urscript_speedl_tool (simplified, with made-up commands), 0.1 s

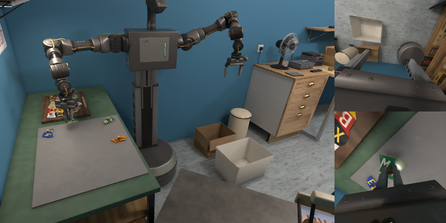R -553 647 1108, 0 100 0, 100 0 -3, 15. L 495 461 1501, 0 100 0, -94 0 -35, 110. Base. Camera 718, 2 46 89, 100 -4 0

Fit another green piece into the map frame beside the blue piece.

right: speedl(in_tool([0.071, -0.031, -0.015, 0.00, -0.01, -0.91]), a=5)
right: rq_move(233)
left: speedl(in_tool([0.000, 0.000, 0.000, 0.00, 0.00, 0.00]), a=5)
left: rq_move(0)
set_base([0.000, 0.000, 0.00])
